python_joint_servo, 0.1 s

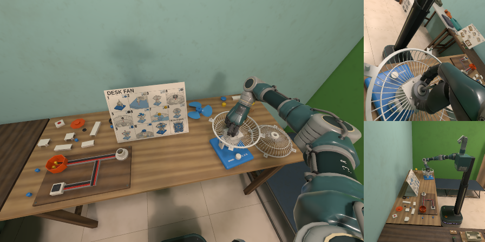R joints 65 50 -72 54 108 -101 -128, 514 -354 153, 1 1 -100, -64 77 0, 43, tips 15 17 125, 24 75 126, 6 75 125, -10 40 66, -21 39 60. Torso joints 807. Base. Camera 131 -20 726, 65 -12 -75, -19 -98 0
arm.servo_j([1.134, 0.879, -1.263, 0.944, 1.880, -1.771, -2.226])
arm.gripper.move(0.043)
arm.move_thumb(0.015, 0.017, 0.125)
arm.move_index(0.024, 0.075, 0.126)
arm.move_middle(0.006, 0.075, 0.125)
arm.move_ring(-0.010, 0.040, 0.066)
arm.move_little(-0.021, 0.039, 0.060)
torso.move(0.807)
base.move(0.000, 0.000, 0.000)

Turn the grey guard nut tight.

arm.servo_j([1.154, 0.844, -1.283, 0.917, 1.825, -1.831, -2.317])
arm.gripper.move(0.027)
arm.move_thumb(0.015, 0.026, 0.123)
arm.move_index(0.023, 0.070, 0.124)
arm.move_middle(0.006, 0.072, 0.124)
arm.move_ring(-0.010, 0.040, 0.064)
arm.move_little(-0.021, 0.039, 0.058)
